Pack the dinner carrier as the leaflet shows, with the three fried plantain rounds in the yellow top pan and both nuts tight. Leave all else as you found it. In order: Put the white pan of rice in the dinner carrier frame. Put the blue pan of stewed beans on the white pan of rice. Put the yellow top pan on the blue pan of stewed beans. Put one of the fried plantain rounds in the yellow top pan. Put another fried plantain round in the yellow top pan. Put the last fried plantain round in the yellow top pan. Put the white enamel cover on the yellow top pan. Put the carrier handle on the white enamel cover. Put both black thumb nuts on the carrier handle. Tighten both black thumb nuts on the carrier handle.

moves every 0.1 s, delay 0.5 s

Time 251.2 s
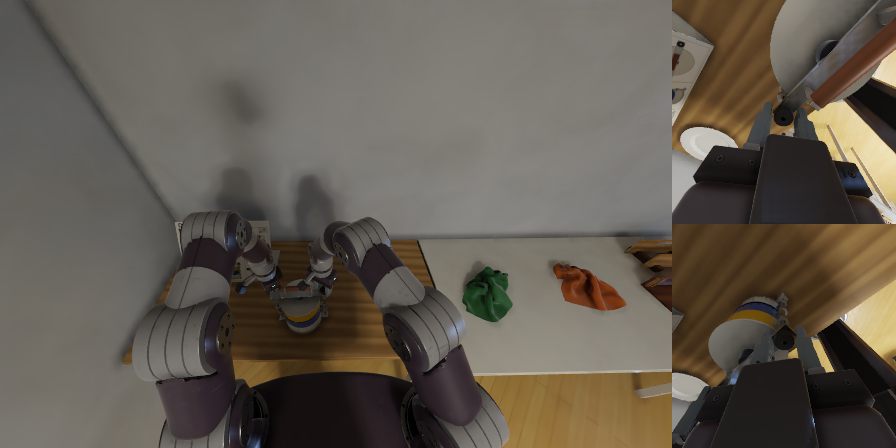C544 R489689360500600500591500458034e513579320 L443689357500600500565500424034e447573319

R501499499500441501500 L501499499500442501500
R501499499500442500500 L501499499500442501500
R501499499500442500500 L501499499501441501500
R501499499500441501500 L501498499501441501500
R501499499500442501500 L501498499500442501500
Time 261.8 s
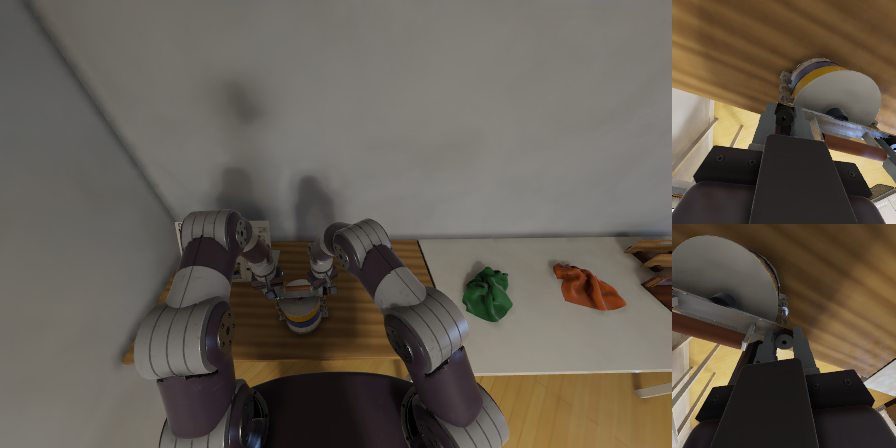C544 R489689360500600500587500549026e513580319 L443689357499600501600501508026e447572320

R501499499500558499500 L501499498499559499500
R501499499500559499500 L501499498499559499500
R501499499500559498500 L501499498499558499500
R501499499500559498500 L500499498499558499500
R501499499500558499500 L500499499499559499500
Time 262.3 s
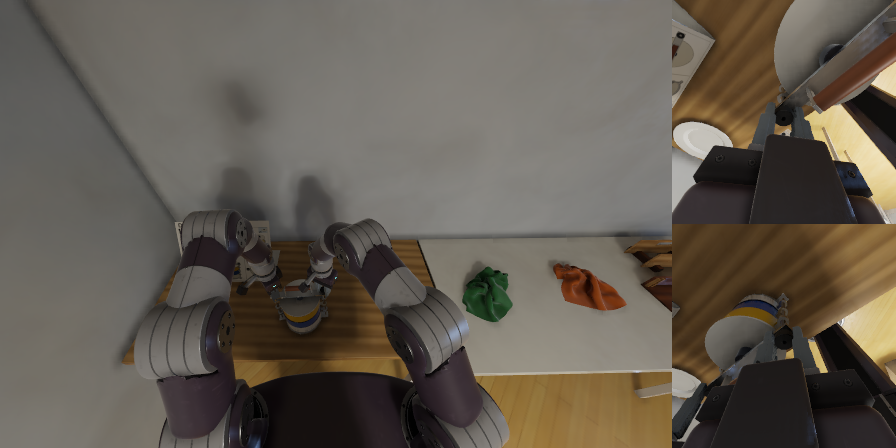C544 R489689360499600500584501445026e513580319 L443689357499600501553501415026e447572320

R501499499500556499500 L500499499500557499500
R501499499500547499500 L501499499500546500500
R501499499500534499500 L501499499500533500500
R501499499500518499500 L501499499500518500500
L501499499500507500500
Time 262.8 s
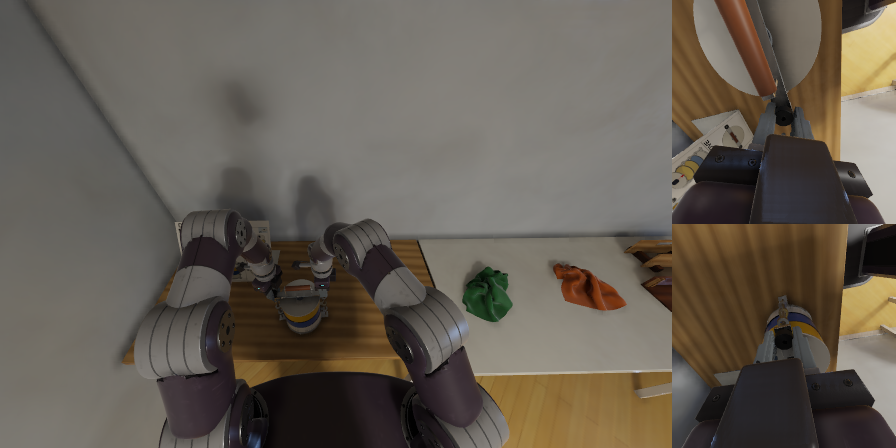C544 R489689360500600500490500401026e513580319 L443689356500600500449500414026e447572320

R501499499500501500500
hold
hold
R501499499500500500510 L501499499500500500510
R501499499500500500508 L501499499500500500509
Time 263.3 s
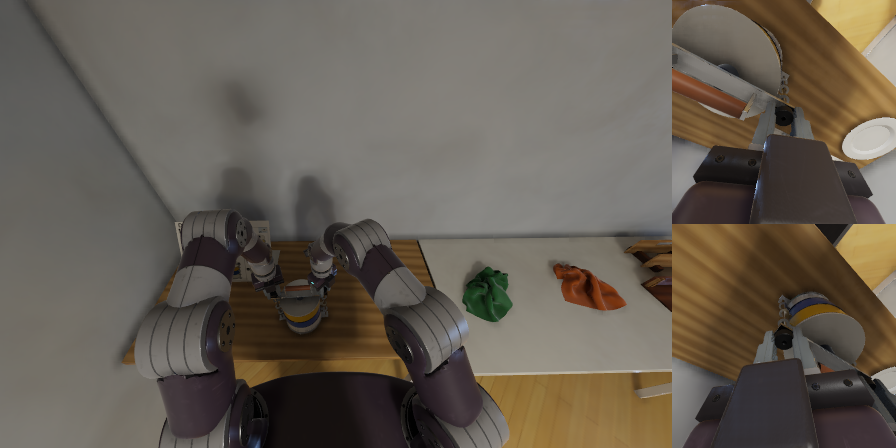C544 R489689360500600500433500426026e513580320 L443689357500600500408500461026e447573320

hold
hold
R501499498500498500500 L500499499500498500500
R501499498500488500500 L500499499500488500500
R501499499500476500500 L501499499500476500500
R501499499500463501500 L501499499500463500500
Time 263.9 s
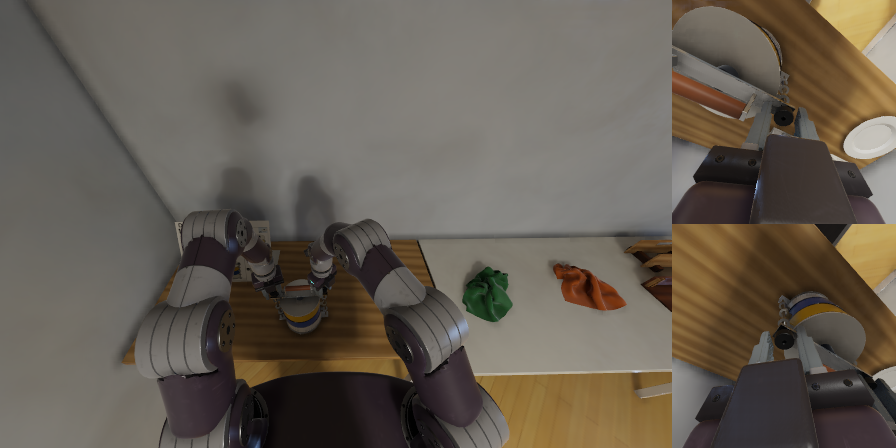C544 R489689360500600500432500426036e513580320 L443689357500600500408500461035e447573320

R501499499500452501500 L501499499500452501500
R501499499500447501500 L501499499500447501500
R501499499500446501500 L501499498500446501500
R501499499499446500500 L501499498500445501500
R501499499499446500500 L501499499500445501500
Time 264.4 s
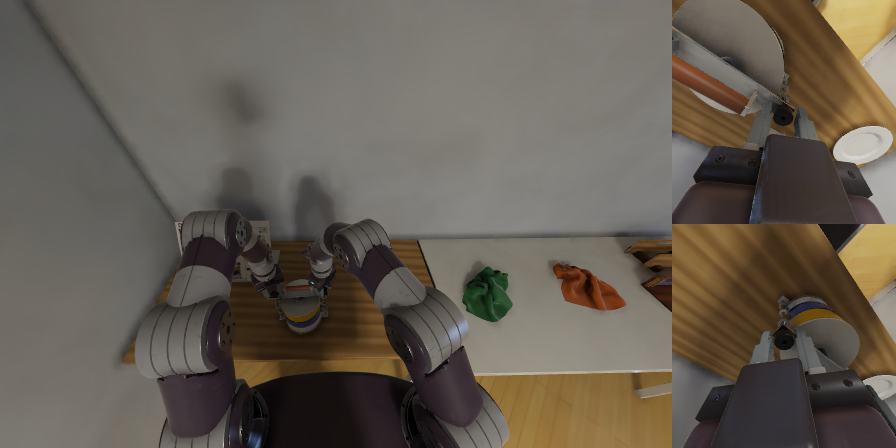C544 R489689360500600500447500415034e513580320 L443689357500600500416500445035e447573320

R501499499500445501500 L501499499500446501500
R501499499500445501500 L501499499500446501500
R501499498500446501500 L501498499500446500500
R501499499499446501500 L501498499500446500500
R501499499499446501500 L501499499500446501500
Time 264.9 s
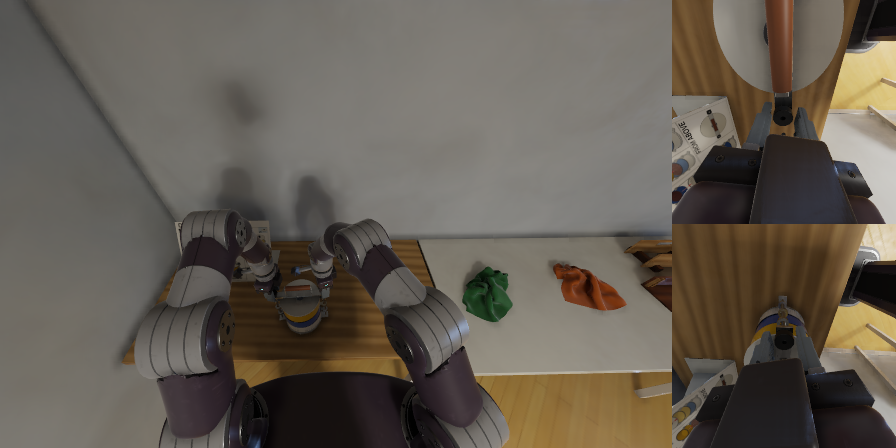C544 R489689360500600500538500408034e513580320 L443689356500600500496500400035e447573320

R501500499500446501500 L501500499500446501500
R501500499500446500500 L501499499500445500500
R501499499500446500500 L500499499500445500500
R501499499500445501500 L500499499500446501500
R501499498500446501500 L501499499500446501500
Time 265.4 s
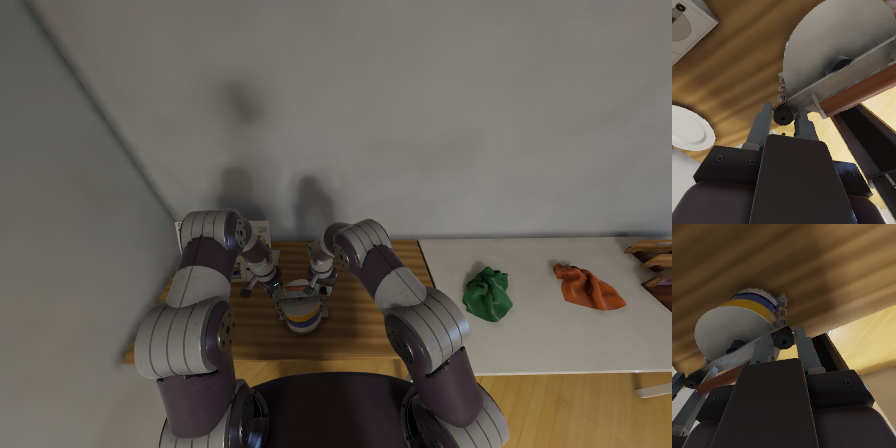C544 R489689360500600500599500484034e513580320 L443689356500600500583500444035e447572320

R501499499500446501500 L502499499500446500500
R501499499500448501500 L501499499500448500500
R501499499500457500500 L500499499500457501500
R501499499500469500466 L501499499500469501466
R500499499500483500500 L501499499500484500500
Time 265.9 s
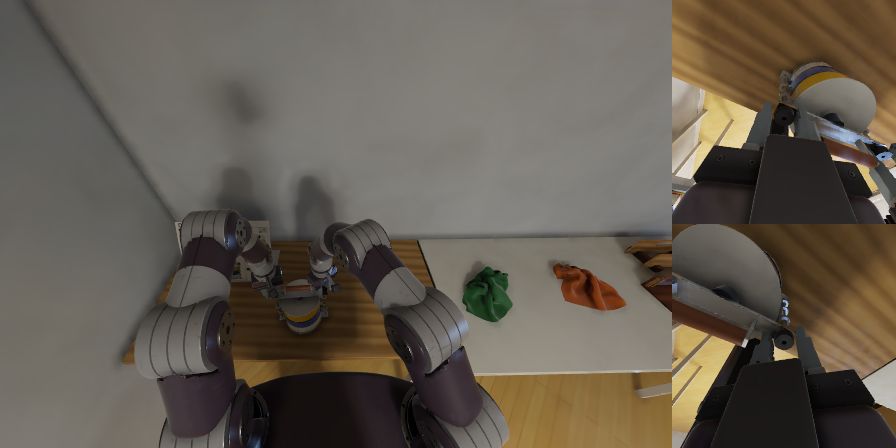C544 R489689360500600500566500575034e513580320 L443689356500600500591500541035e447573320

hold
L501499499500499500500
R501499499500503500500 L501499499500502500500
R501499499500512500500 L501499499500512500500
R501499499500524500500 L501499499500524500500
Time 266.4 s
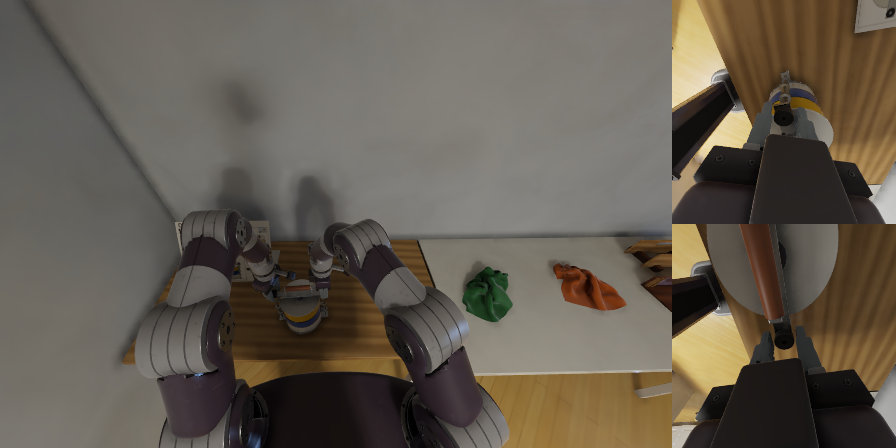C544 R489689360500600500488500599026e513580319 L443689357500600500530500595026e447573320

R501499499500539500500 L501499499500539499500
R501499499500550499500 L501499498500550499500
R501499499501554499500 L501499498500554499500
R501499499501556499500 L501499498500556499500
R501499499500556499500 L501499498500556499500
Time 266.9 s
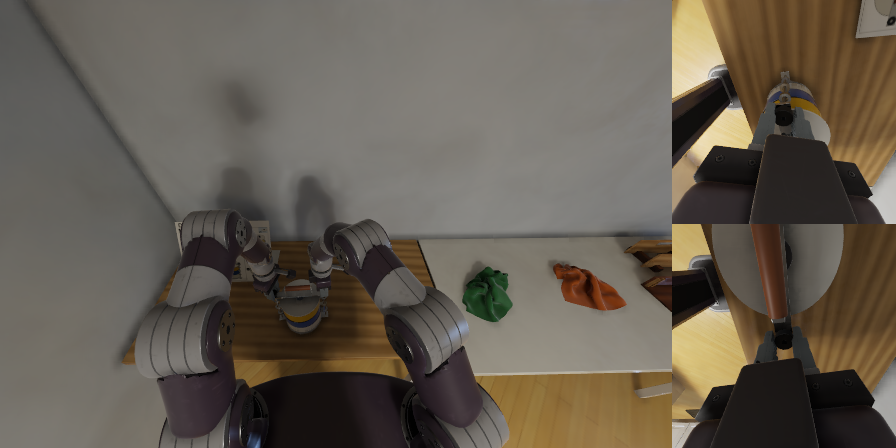C544 R489689360500600500490500600025e513580320 L443689357500600500533500595026e447573320

R501499499500556499500 L501499498500556499500
R501499499500556498500 L501499498500556498500
R501499499500555498500 L501499498500555498500
R501499499501555498500 L501499498500555499500
R501499499501556498500 L501499498500556499500
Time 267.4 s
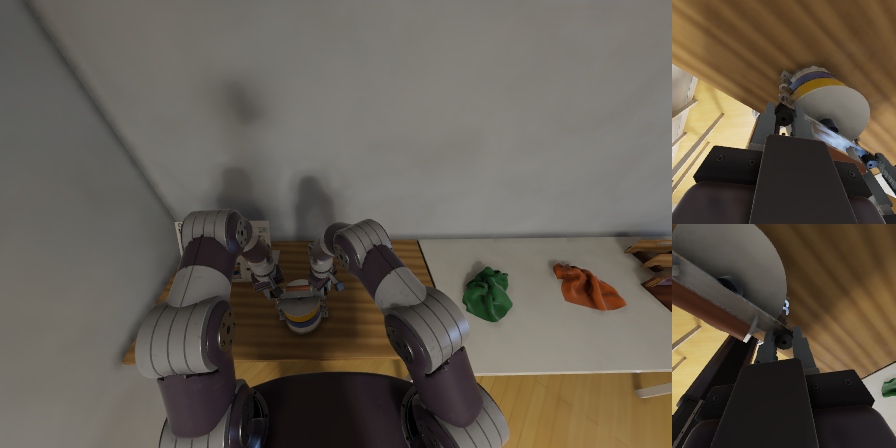C544 R489689359500600500571501570025e513580319 L443689356499600500594501534026e447573320

R501499499500556498500 L501499498499556499500
R501499499500556499500 L501499498499556499500
R501499499500556498500 L500499498499556499500
R501499499500556498500 L500499498499556499500
R501499499500557499500 L500499499499557499500
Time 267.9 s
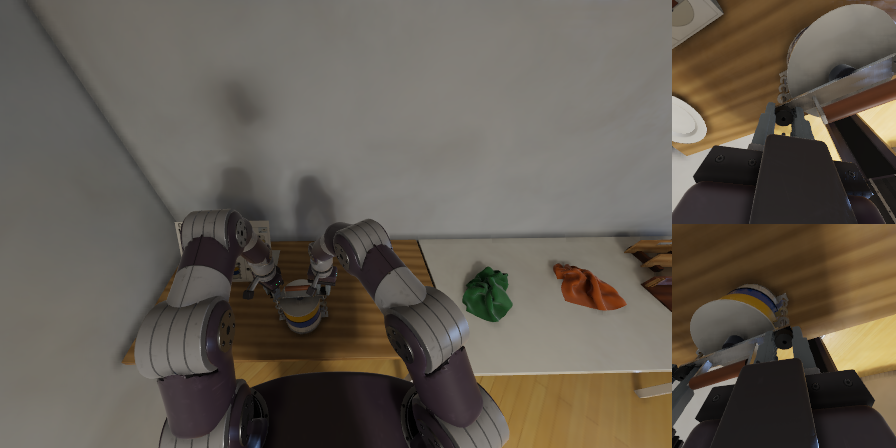C544 R489689360499600500597501475025e513580319 L443689357500600500577501437026e447572320

R501499499500555499500 L500499499499555499500
R501499499500546499500 L501499499500545500500
R501499499500534499500 L501499498500533500500
R501499499500519500500 L501499498500519500500
R501499499500508500500
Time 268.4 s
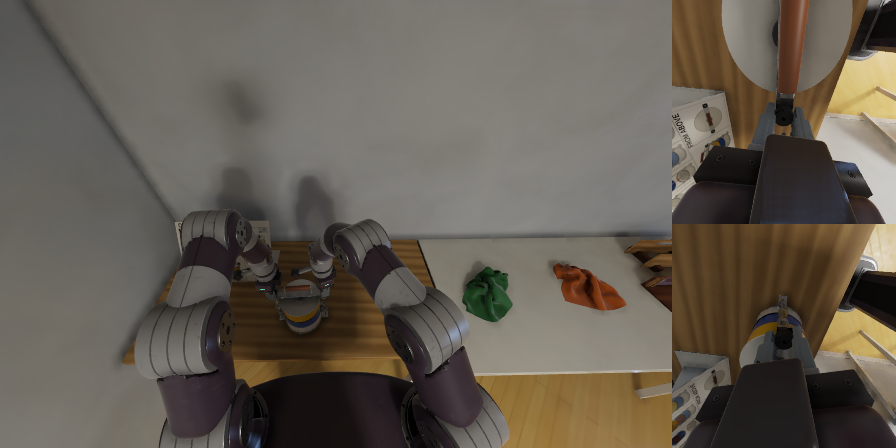C544 R489689360500600500528500404025e513580319 L443689357500600501485501401026e447572320

hold
hold
R501499499500509500500 L501499498500509500500
R501499499500516500500 L501499498500516500500
R501499499500519500500 L501499498500520500500
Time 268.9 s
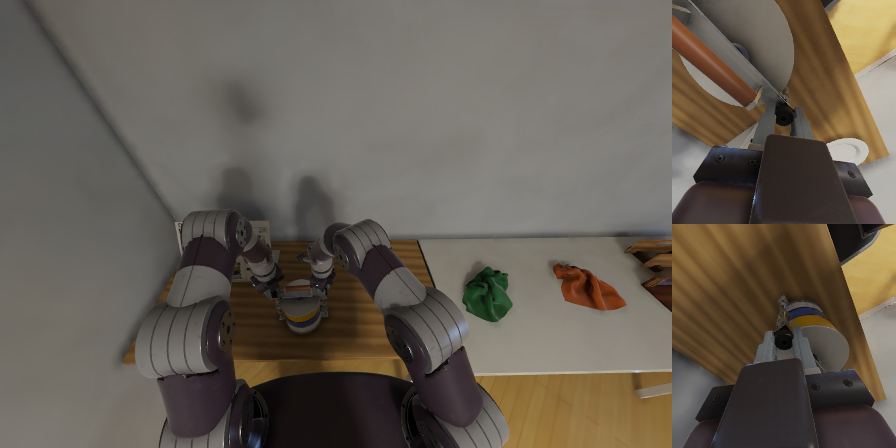C544 R489689360500600500460500408026e513580319 L443689357500600500425500434026e447573320

R501499499500518500500 L501499498500519500500
R501499499500512500500 L501499499500513500500
hold
hold
hold
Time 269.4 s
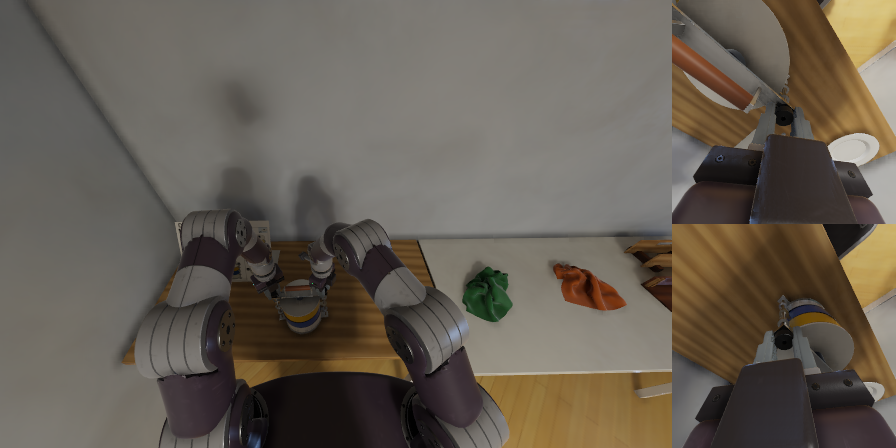C544 R489689360500600500449500414026e513580319 L443689357500600500418500443026e447572320

hold
R501499500500501500511 L500499499500501500510
hold
hold
L501499499
hold
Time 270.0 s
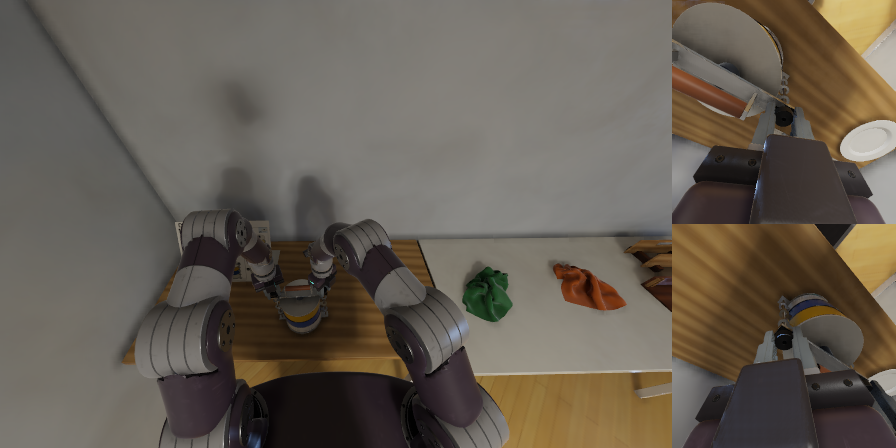C544 R489689360500600500435500424025e513580320 L443689357500600500410500457026e447573320

hold
hold
R501487498 L501487499
R501474498 L501474499
R501464498 L500464498
R503461496501500501504 L498460496501499500504
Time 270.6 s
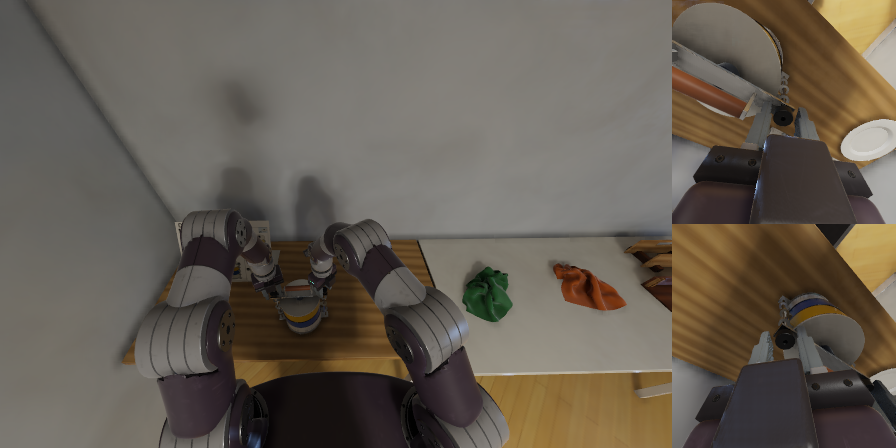C544 R489689360500600500435500424036e513580320 L443689356500600500409500458036e447573320

R509461490506500503500 L492460490506497501500
R517465483511501506512 L483464483512494502512
R527474473514503508500 L474474473516490503500
R534484465516504509500 L467484464518487504500
R536492462515504508500 L463492462517485505500
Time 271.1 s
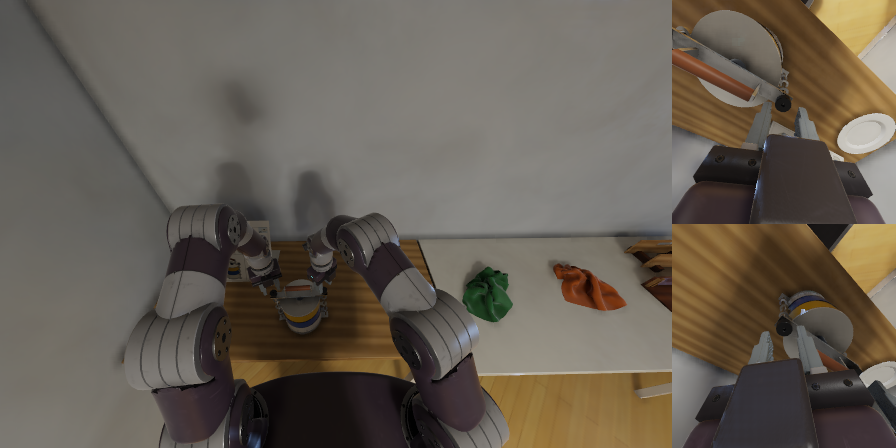C544 R489678359500600500435500424036e514574316 L443678356500600501409500458036e447566316

R534498465513504507500 L465498465514485505500
R525506476509503505500e511493488 L474506474510488504500e490498490
R515512487505502502500e501500503 L482511484506493503503
R508510496502501501500 L488509493
L495505498500499501500
